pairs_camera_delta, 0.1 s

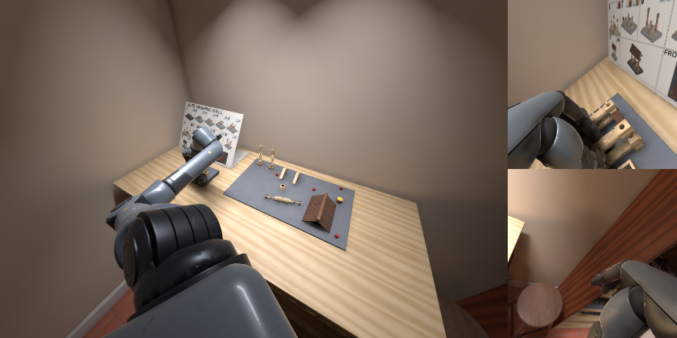R 562 251 104, 0 78 63, 87 -32 39, 96, tips 17 -13 122, 29 106 123, 6 107 125, -18 107 121. L -280 -21 834, -2 76 66, 86 35 -37, 9, tips 17 -34 123, 25 -59 125, 6 -59 124, -13 -42 57. Base. Head 60 39. Camera 1400, 0 -78 -63

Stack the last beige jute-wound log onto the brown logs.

R: position x=+0 y=+0 z=+0 | L: position x=+0 y=+9 z=+7 rotation rx=+0.0 ry=+0.0 rz=-0.1 grip=-9 thumb thumb_x=+2 thumb_y=-17 thumb_z=-6 index index_x=-1 index_y=+9 index_z=-4 middle middle_x=+0 middle_y=+8 middle_z=-3 ring ring_x=+0 ring_y=+1 ring_z=+1 | base forward=+0 left=+0 turn_left=+0.0
